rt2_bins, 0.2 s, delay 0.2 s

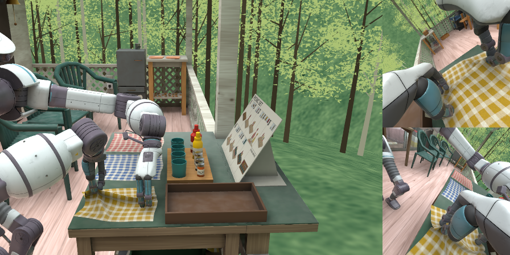R 624 -85 62, -1 0 -100, -29 96 0, 0, tips 22 44 153, 34 57 153, 6 56 152. L 787 -40 21, 0 0 -100, -28 96 0, 43, tips 21 -24 154, 29 -90 155, 6 -87 154. Base. Camera 1215 -1056 633, -24 92 -31, 97 26 1

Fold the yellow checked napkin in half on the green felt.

0 128 128 128 128 128 128 255 128 128 128 128 128 128 128 128 128 128 128 129 128 128 128 196 128 126 128 129 131 128 128 131 128 128 128 128
